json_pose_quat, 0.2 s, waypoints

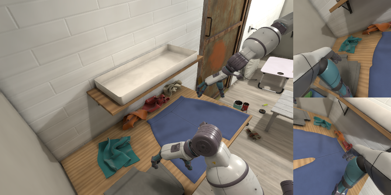R 619 -417 167, 0 0 -100, 100 0 0, 119, tips 21 -13 152, 30 130 154, 6 130 155. L 822 98 165, 0 0 -100, -100 0 0, 119, tips 21 13 152, 30 -130 154, 6 -130 154. Base. Camera 783 480 844, 23 -76 -61, -97 -20 -11
{"right": {"position": [0.619, -0.417, 0.167], "rotation": [0.000, -0.707, -0.707, 0.000], "gripper": 0.119, "thumb": [0.021, -0.013, 0.152], "index": [0.030, 0.130, 0.154], "middle": [0.006, 0.130, 0.155]}, "left": {"position": [0.822, 0.098, 0.165], "rotation": [0.000, 0.707, -0.707, 0.000], "gripper": 0.119, "thumb": [0.021, 0.013, 0.152], "index": [0.030, -0.130, 0.154], "middle": [0.006, -0.130, 0.154]}, "base": [0.000, 0.000, 0.000]}

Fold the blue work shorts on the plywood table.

{"right": {"position": [0.620, -0.417, 0.167]}, "left": {"position": [0.822, 0.099, 0.165]}, "base": [-0.034, -0.048, -0.001]}
